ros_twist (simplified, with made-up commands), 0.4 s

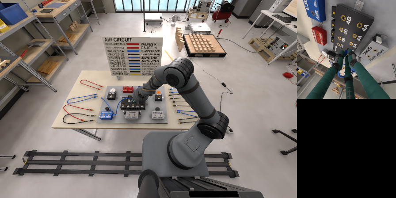R 445 298 109, 24 45 -86, -40 -76 -51, 15. Base. Head 0 57. Camera 10 168 816, 54 0 -84, 0 -100 0

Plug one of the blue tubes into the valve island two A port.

twist: {linear: {x: 0.000, y: 0.001, z: -0.016}, angular: {x: 0.00, y: 0.00, z: 0.00}}
gripper: {position: 0.000}
cmd_vel: {linear: {x: 0.000, y: 0.000}, angular: {z: 0.000}}
head: {pan: 0.00, tilt: 0.00}
